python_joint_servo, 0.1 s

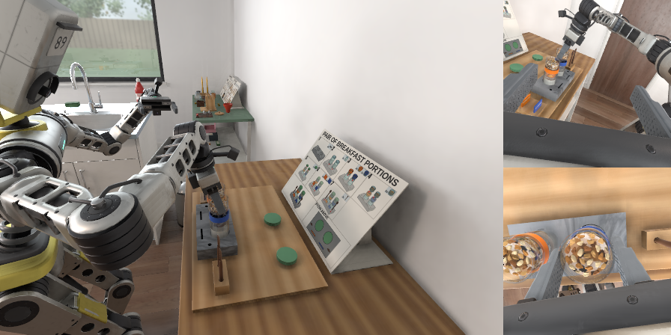R joints 97 62 -86 116 -98 91 65, 445 -268 152, 28 -6 -96, -21 -98 0, 55. L joints 41 41 -3 98 -49 89 -40, 409 183 312, -8 -99 -7, -99 7 8, 110. Torso joints 396. Base. Camera 226 -802 544, 47 77 -44, 86 -51 2
right.servo_j([1.701, 1.088, -1.509, 2.024, -1.702, 1.580, 1.138])
right.gripper.move(0.055)
left.servo_j([0.717, 0.707, -0.047, 1.718, -0.864, 1.546, -0.697])
left.gripper.move(0.110)
torso.move(0.396)
base.move(0.000, 0.000, 0.000)

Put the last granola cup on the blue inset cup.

right.servo_j([1.680, 1.091, -1.519, 2.031, -1.723, 1.560, 1.143])
right.gripper.move(0.042)
